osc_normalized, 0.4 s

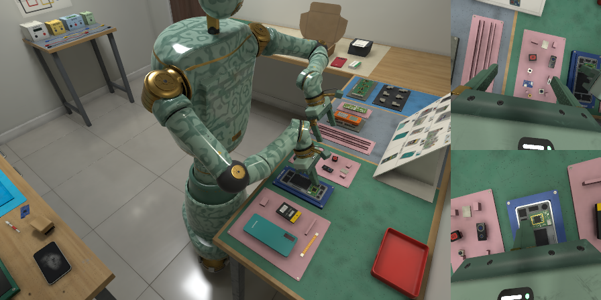R 483 19 28, 45 0 -89, 1 -100 0, 0. L 428 214 108, 50 -1 -87, -4 -100 -2, 110. Base. Camera 629 -642 752, -48 57 -67, 79 61 -4

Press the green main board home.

[-0.003, 0.001, 0.053, 0.000, 0.000, -0.011, 1.00, 0.000, 0.000, 0.000, 0.000, 0.000, 0.000, -1.00, 0.000, 0.000, 0.000]
